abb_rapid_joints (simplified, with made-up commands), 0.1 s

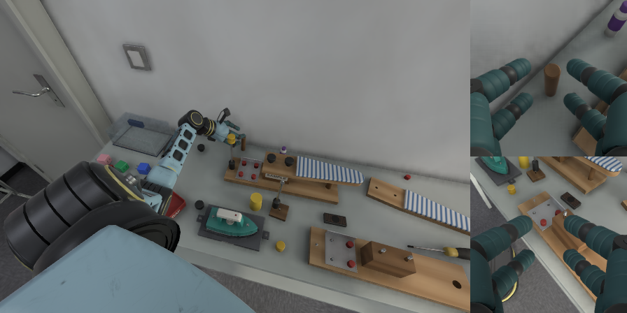R joints 3 79 -12 106 133 -63 11, 432 -251 1054, 15 84 -53, 98 -17 0, 26, tips 19 -21 131, 19 21 131, -19 22 131, -19 -22 131. L joints 12 26 26 72 62 -62 30, 569 469 895, 75 -27 -60, -34 -94 1, 30, tips 18 23 131, 19 -23 131, -19 -23 131, -19 23 131. Torso joints 775. Base. Head 43 49. Camera 110 53 1473, 48 45 -75, 68 -73 0
T_ROB_R: MoveAbsJ [3.4,78.5,-12.2,106.1,133.2,-63.2,11.1], v10, fine, tool0;
T_ROB_R: g_MoveTo 26.4;
T_ROB_R: Set_thumb [18.6,-21.5,130.7];
T_ROB_R: Set_index [18.6,21.1,130.6];
T_ROB_R: Set_middle [-18.6,22.2,131.2];
T_ROB_R: Set_ring [-18.6,-21.8,131.2];
T_ROB_L: MoveAbsJ [11.6,26.2,25.5,71.7,61.9,-62.4,30.3], v10, fine, tool0;
T_ROB_L: g_MoveTo 30.5;
T_ROB_L: Set_thumb [18.5,23.3,131.4];
T_ROB_L: Set_index [18.6,-23.3,131.2];
T_ROB_L: Set_middle [-18.6,-23.4,130.9];
T_ROB_L: Set_ring [-18.6,23.2,131.0];
Set_torso [775.2];
Set_base [0.0,0.0,0.0];
Set_head [43.0,48.8];

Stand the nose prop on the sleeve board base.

T_ROB_R: g_MoveTo 26.6;
T_ROB_R: Set_thumb [18.6,-21.4,130.9];
T_ROB_R: Set_index [18.6,21.4,130.7];
T_ROB_R: Set_middle [-18.6,22.1,130.5];
T_ROB_R: Set_ring [-18.6,-21.7,130.5];
T_ROB_L: MoveAbsJ [10.8,25.2,25.5,70.9,61.6,-60.5,29.1], v100, fine, tool0;
T_ROB_L: g_MoveTo 30.6;
T_ROB_L: Set_thumb [18.5,23.4,131.0];
T_ROB_L: Set_index [18.6,-23.3,131.1];
T_ROB_L: Set_middle [-18.6,-23.8,130.9];
T_ROB_L: Set_ring [-18.6,23.0,131.1];
Set_base [-0.3,0.1,0.0];
Set_head [42.9,48.8];
